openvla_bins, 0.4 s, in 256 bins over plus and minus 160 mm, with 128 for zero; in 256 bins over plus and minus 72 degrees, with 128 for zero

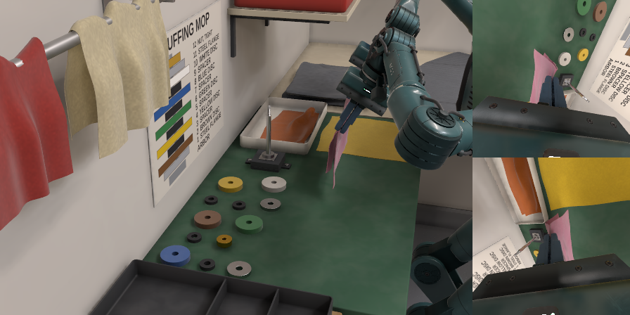R 286 -153 1484, -44 74 52, 85 53 -3, 2. L 231 -69 1320, -42 74 52, -85 -52 5, 2. Base. Camera 700, -1 -90 -44

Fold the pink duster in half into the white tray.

138 102 171 130 125 134 0 137 103 170 130 125 134 0 128 128 128
